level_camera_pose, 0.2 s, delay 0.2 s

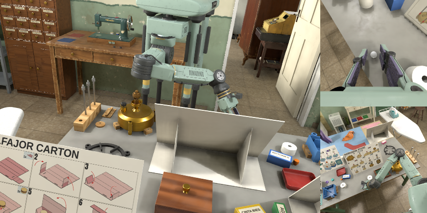R 418 652 1080, 47 74 -48, -71 0 -70, 33. Base. Camera 1485, 3 47 88, 100 -7 0
R604663520547574452429500430033 B500500500

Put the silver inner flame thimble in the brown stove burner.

R604664520548574452429500430033
